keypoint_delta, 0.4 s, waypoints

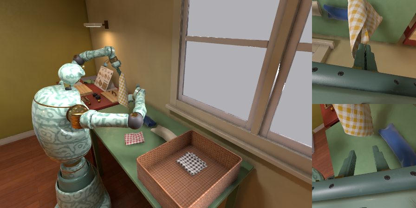R -195 556 1228, -39 59 71, 91 14 39, 38. L -310 387 1419, 30 94 15, -50 2 87, 2. Base. Camera 819, 0 43 90, 100 0 0

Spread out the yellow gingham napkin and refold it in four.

R500531495498476515489473515 L499500501502501491504498504 B500501500
